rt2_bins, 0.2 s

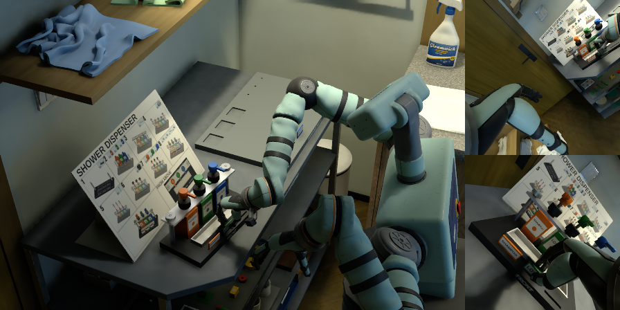R 537 26 48, 14 -3 -99, 95 -27 14, 12, tips 13 27 104, 17 52 105, 3 52 105. L 302 384 315, 0 0 -100, -100 0 0, 81, tips 13 10 103, 18 -89 104, 3 -90 105. Base. Camera 102 1301 1329, 24 -75 -61, -96 -29 -2

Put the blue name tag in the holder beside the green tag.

0 127 123 141 128 128 128 198 128 126 128 129 130 128 128 130 128 128 128 128 128 128 128 0 128 128 128 128 128 128 128 128 128 128 128 128
